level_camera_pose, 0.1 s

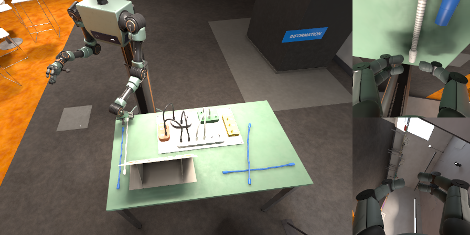R -830 767 933, 1 1 -100, 40 -92 -1, 23, tips 0 -20 129, 12 19 131, -12 20 131. L -430 1157 917, 3 92 39, -98 10 -15, 27, tips 0 23 130, 12 -21 131, -12 -21 131. Base. Camera 1188, -3 78 62, 100 4 0
R293692483501501400540408499023t500500500i500500500m500500500 L393789479503592539402510485027t500500500i500500500m500500500 B500500500

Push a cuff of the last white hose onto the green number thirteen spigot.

R292692483 L393794480506591541401511489027
